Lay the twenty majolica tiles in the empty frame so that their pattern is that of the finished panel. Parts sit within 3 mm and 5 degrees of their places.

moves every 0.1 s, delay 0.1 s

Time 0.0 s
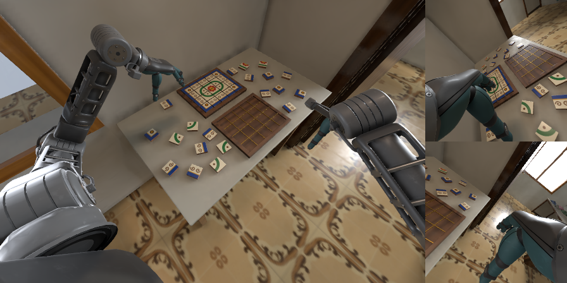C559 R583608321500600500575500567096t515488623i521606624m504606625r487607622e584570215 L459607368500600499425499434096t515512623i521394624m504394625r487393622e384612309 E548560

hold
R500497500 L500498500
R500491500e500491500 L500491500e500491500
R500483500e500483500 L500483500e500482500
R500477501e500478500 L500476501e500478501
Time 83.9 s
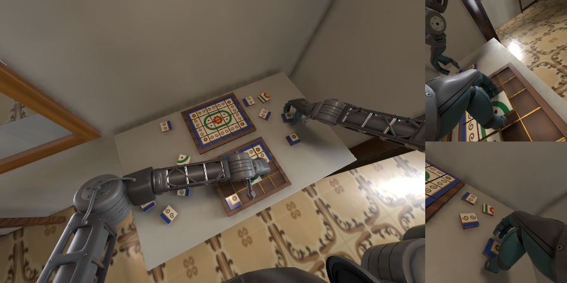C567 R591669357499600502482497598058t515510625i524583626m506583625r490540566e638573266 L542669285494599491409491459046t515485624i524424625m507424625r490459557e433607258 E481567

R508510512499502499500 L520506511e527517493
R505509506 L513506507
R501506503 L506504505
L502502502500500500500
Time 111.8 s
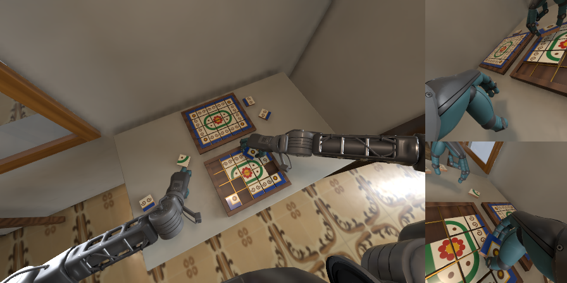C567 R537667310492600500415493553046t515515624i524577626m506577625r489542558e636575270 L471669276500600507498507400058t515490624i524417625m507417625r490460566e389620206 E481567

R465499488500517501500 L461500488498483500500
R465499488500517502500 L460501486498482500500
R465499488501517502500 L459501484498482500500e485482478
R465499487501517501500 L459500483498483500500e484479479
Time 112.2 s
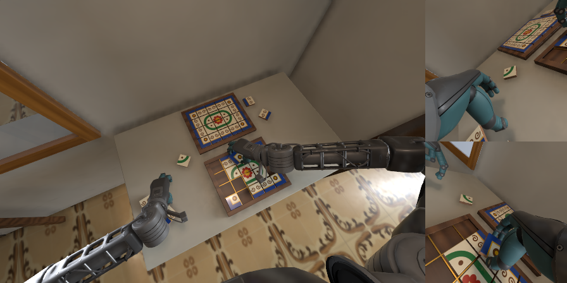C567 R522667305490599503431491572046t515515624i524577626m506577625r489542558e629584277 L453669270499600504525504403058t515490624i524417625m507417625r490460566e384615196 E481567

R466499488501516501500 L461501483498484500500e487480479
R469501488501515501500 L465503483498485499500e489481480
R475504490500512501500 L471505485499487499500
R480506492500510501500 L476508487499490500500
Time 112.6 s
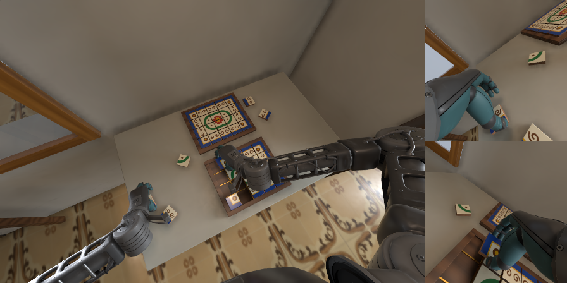C567 R508667299489599506450489586046t515515624i524577626m506577625r489542558e616597286 L437670262499600501547501412058t515490624i524417625m507417625r490460566e377606186 E481567

R487507495501507500500 L485509492499493500500
R492508497501504499500 L492510495500496500500
R497505499 L497506498
R499502500
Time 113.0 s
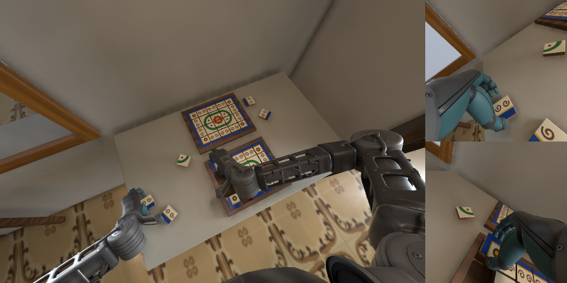C567 R502670297490599508458489590046t515515624i524577626m506577625r489542558e606606288 L431673259499600500555501416058t515490624i524417625m507417625r490460566e376603182 E481567

hold
hold
R501507500499500501500e500499500 L500504501
R501513500 L499508501499500500500
R501510501 L500510501
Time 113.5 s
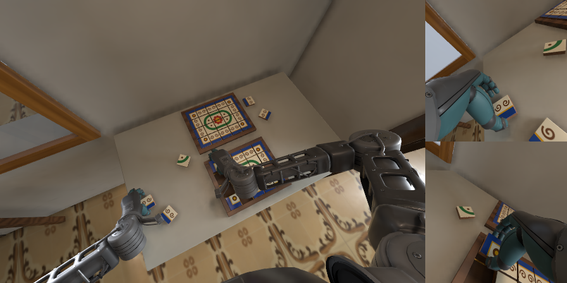C567 R502672297489599507458489590046t515515624i524577626m506577625r489542558e606606288 L431674259499600500555501416058t515490624i524417625m507417625r490460566e376603182 E481567

R500506500 L500510500
R501503499 L500508500
L500507500
R500501499502500497500 L500505500
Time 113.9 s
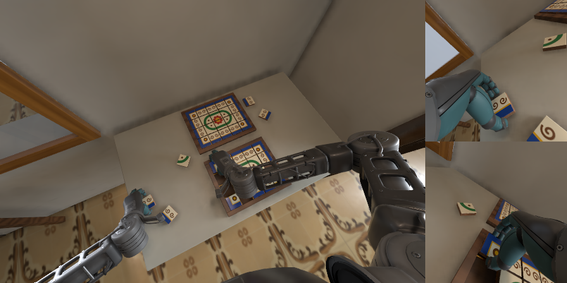C567 R502675297489599507458489590046t515515624i524577626m506577625r489542558e606607288 L431678259499600499555500416058t515490624i524417625m507417625r490460566e377605182 E481567

R499501499503501494500 L500503500
R498501499502501495500
hold
hold
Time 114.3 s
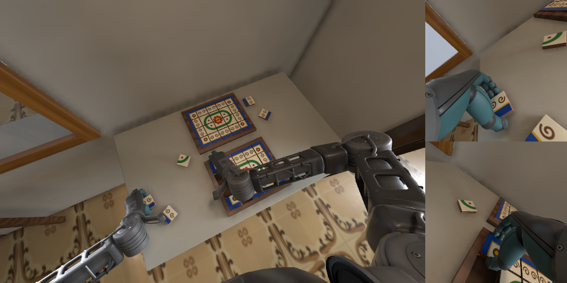C567 R502675297495599510459489590046t515515624i524577626m506577625r489542558e603608289 L431680259499600499555500416058t515490624i524417625m507417625r490460566e377605182 E481567

Rt501506500i500497500m500497500 Lt500495500i500505500m500505500
Rt500502500i500499500m500499500
Rt500499500i500501500m500501500 Lt500495500i500505500m500505500
Rt500497500i500503500m500503500 Lt500496500i500505500m500505500
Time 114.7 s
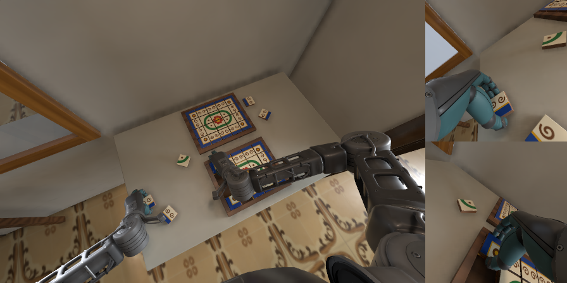C567 R502675297495599510459489590047t515515624i524577626m506577625r489542558e603608289 L431680259499600499555500416051t515487624i524421625m507421625r490460566e377605182 E481567

Rt500495500i500505500m500505500 Lt499496500
Ri500506500m500505500r500499504 Lt500497500i499501500m500501500
Rt500498500i500504500r500499505 Lt500492499i499502500m500502499r500500497
Rr500499506 Lt501492499
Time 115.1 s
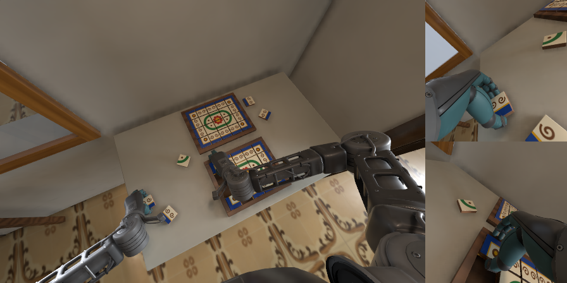C567 R502675297495599510459489590056t515511624i524582626m506582625r489542559e603608289 L431680259499600499555500416047t515486625i524423625m507423626r490460566e377605182 E481567

Rr501499504 Lt501492499i500504500m500504499r500500497
R500496500r501500503 L500498500m499505499r500500497
R500492501 L501495500i500505499
R503488506r500500501 L502490500r500500497
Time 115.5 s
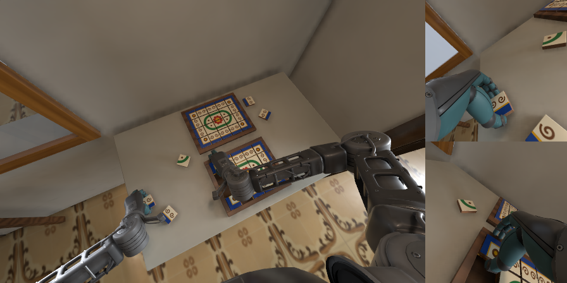C567 R502675297495599510459489590058t515510624i524584626m506583625r490540565e603608289 L431679259499600499555500416046t515484624i524423626m507423625r490460562e377605182 E481567

R506486512 L504486501
R511487523e513481503 L511483502t500492499m500504499r500499498
R515491531499500500500 L519482504500501499500
R519495538498500499500 L529484506
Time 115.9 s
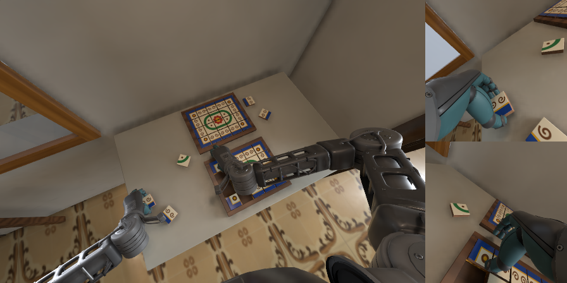C567 R505669303495599510459489590058t515510624i524584626m506583625r490540566e607603290 L433674259499600499555500416046t515485624i524424625m506424625r490460559e377605183 E481567

R521498542498501499500 L537489506499502499500i500503500r500499499e515527523
R522499543 L545494506499502499500e522533528
R521499543499501499500 L549498507499502499500e529536530
R521499543 L552501506499502498500e533534529
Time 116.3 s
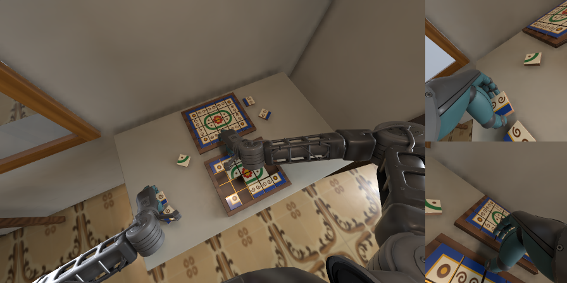C567 R514668320496600508459491591058t515510624i524584626m506583625r490540566e614595289 L448669262501600499553499415046t515485624i524423625m506424625r490458558e384616192 E481567

R521499544499500500500 L552501506499503498500e536531528
R521499543499500500500 L551501506500503498500e538528527
R521499543499501499500 L551501505499502498500e540525526
R521499543499501499500 L551500504499502498500e542521525
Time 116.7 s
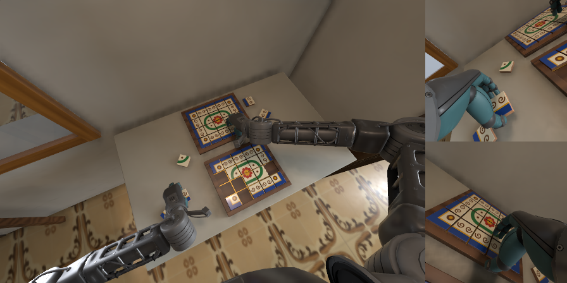C567 R523668339497600506460494591058t515510624i524584626m506583625r490540566e617590288 L471669264503600498549496413046t515485624i524423625m506424625r490458558e399630204 E481567

R521500543499501500500 L551500504499502498500e542518523
R521500543499501500500 L551501503499503498500e543515520
R521500543499500499500 L551501502499503498500e544512518
R521499543499500499500 L551501501499502498500e544509516
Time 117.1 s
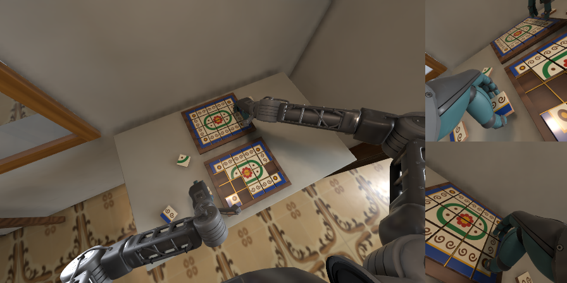C567 R532668358498600504461496592058t515510624i524584626m506583625r490540566e616587290 L494669266506600496546494411046t515485624i524423625m506424625r490458558e418638215 E481567

R521499543499501499500 L551500501499502498500e544506514
R519501540 L549500501500503498500e542504512
R517504536 L544501501500502498500e538502509
R514508529499501500500 L536501499499502499500e532501506
